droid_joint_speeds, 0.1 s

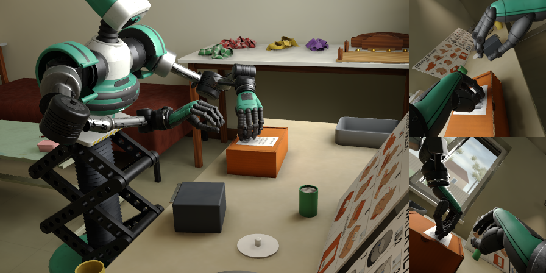R joints 95 56 -114 141 142 86 -74, 510 -98 888, 86 9 -51, 51 5 86, 13, tips 15 33 124, 21 61 125, 4 61 125, -13 62 122, -28 64 110. L joints 66 30 -48 100 70 -64 -15, 563 -16 830, 9 -21 -97, -40 89 -22, 0, tips 15 -54 118, 26 -52 124, 4 -44 121, -13 -51 122, -28 -53 109. Torso joints 138. Base. Camera 1001 -1266 1311, -39 86 -34, 92 40 -6

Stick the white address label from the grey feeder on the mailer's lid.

[0.03, 0.05, -0.01, 0.01, -0.01, -0.09, 0.02, 0.85, 0.003, -0.023, -0.003, 0.000, 0.022, 0.000, 0.000, 0.019, 0.000, -0.007, 0.028, 0.007, 0.005, 0.015, 0.000, 0.00, 0.00, 0.01, 0.01, 0.00, -0.01, 0.01, 1.00, 0.000, 0.000, 0.000, 0.000, 0.000, 0.000, 0.000, 0.000, 0.000, 0.000, 0.000, 0.000, 0.000, 0.000, 0.000, 0.000, 0.000, 0.000, 0.00]
